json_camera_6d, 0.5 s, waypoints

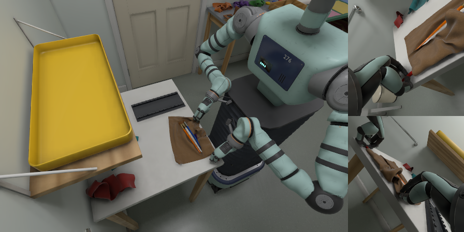R 116 19 848, -33 77 54, -64 24 -73, 0, tips 12 35 103, 18 45 105, 4 45 104. L 183 184 757, -3 59 81, 81 -46 37, 0, tips 15 -32 89, 16 -45 91, 5 -38 53. Base. Camera 709, 3 -59 -80
{"right": {"position": [0.116, 0.019, 0.848], "rotation": [0.697, 0.588, -0.411, -0.637, 0.243, -0.732], "gripper": 0.000, "thumb": [0.012, 0.035, 0.103], "index": [0.018, 0.045, 0.105], "middle": [0.004, 0.045, 0.104]}, "left": {"position": [0.183, 0.184, 0.757], "rotation": [-0.589, -0.661, 0.465, 0.807, -0.461, 0.368], "gripper": 0.000, "thumb": [0.015, -0.032, 0.089], "index": [0.016, -0.045, 0.091], "middle": [0.005, -0.038, 0.053]}, "base": [0.000, 0.000, 0.000]}

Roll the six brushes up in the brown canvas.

{"right": {"position": [0.105, 0.013, 0.852], "rotation": [0.696, 0.588, -0.411, -0.637, 0.243, -0.731], "gripper": 0.000, "thumb": [0.014, 0.043, 0.100], "index": [0.017, 0.037, 0.102], "middle": [0.004, 0.044, 0.103]}, "left": {"position": [0.180, 0.185, 0.756], "rotation": [-0.590, -0.660, 0.465, 0.807, -0.462, 0.369], "gripper": 0.000, "thumb": [0.018, -0.045, 0.083], "index": [0.019, -0.031, 0.081], "middle": [0.005, -0.037, 0.053]}, "base": [0.000, 0.000, 0.000]}
